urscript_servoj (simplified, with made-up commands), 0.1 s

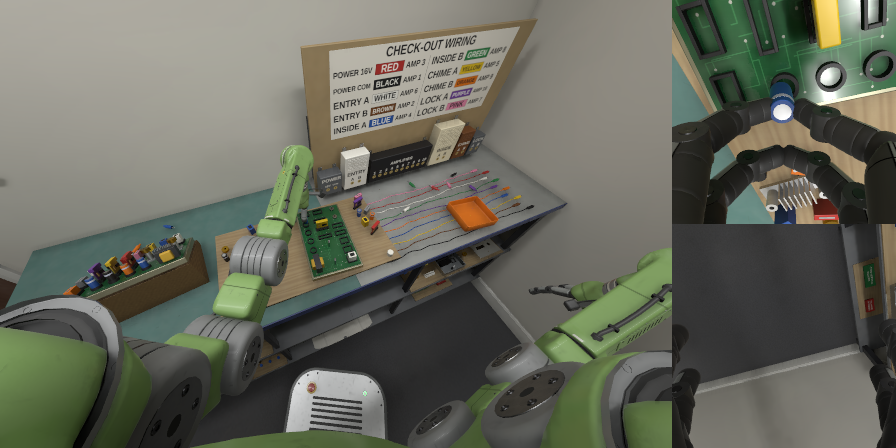R joints 56 -15 87 44 66 -154 -2, 318 -543 126, 0 0 -100, 98 20 0, 126, tips 18 -74 147, 18 74 147, -18 74 147, -18 -74 147. L joints -3 25 50 27 42 -130 57, 627 186 81, -1 9 -100, -99 -13 0, 8, tips 19 12 145, 18 -12 145, -18 -5 142, -18 5 142. Torso joints 737. Base. Camera 109 6 717, 61 5 -79, 9 -100 0
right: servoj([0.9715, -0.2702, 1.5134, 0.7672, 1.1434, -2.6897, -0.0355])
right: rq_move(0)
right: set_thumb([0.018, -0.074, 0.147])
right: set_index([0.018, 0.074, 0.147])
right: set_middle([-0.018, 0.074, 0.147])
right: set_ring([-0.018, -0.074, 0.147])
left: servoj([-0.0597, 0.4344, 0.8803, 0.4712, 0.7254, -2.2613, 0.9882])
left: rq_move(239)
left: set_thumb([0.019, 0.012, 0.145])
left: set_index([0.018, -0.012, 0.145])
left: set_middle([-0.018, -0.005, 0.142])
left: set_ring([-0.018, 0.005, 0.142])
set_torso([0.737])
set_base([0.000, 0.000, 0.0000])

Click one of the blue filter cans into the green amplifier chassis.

left: servoj([-0.0560, 0.4658, 0.8615, 0.4383, 0.7433, -2.2704, 0.9923])
left: rq_move(255)
left: set_thumb([0.019, -0.010, 0.132])
left: set_index([0.018, 0.021, 0.125])
left: set_middle([-0.018, 0.019, 0.126])
left: set_ring([-0.018, -0.020, 0.126])
set_base([0.000, 0.000, 0.0002])
